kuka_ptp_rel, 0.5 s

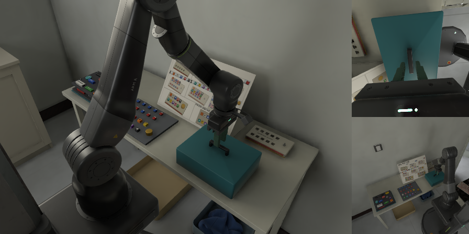R joints 10 35 102 0 43 79, 461 -136 129, 0 0 -100, -100 -2 0, 28. Torso joints 450. Base. Camera -124 -475 759, 57 54 -62, 68 -73 -1

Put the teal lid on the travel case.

PTP_REL {A1 -0.01, A2 1.63, A3 0.59, A4 0.00, A5 -2.22, A6 0.01}
